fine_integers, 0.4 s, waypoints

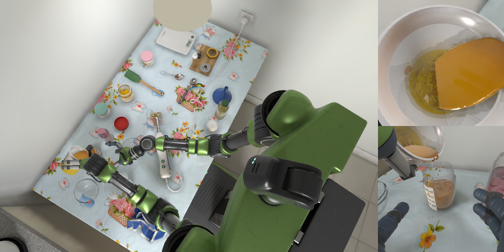R 614 186 81, 82 46 -34, 49 -87 0, 91, tips 0 -55 146, 12 53 147, -12 53 147. L 690 310 137, 74 48 -47, -26 -44 -86, 81, tips 0 50 145, 12 -48 147, -12 -47 147. Base. Camera 179 137 1264, 16 -26 -95, -80 -60 3
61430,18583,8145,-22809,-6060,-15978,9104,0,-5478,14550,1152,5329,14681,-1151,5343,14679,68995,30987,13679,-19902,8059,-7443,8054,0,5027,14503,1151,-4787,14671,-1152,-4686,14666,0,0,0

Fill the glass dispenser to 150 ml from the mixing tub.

61421,18609,8146,-22812,-6063,-15976,9163,0,-5504,14547,1151,5365,14678,-1152,5367,14672,68980,30980,13722,-19903,8055,-7449,6607,0,2921,14354,1152,-3070,14554,-1152,-3025,14551,-3,-3,1
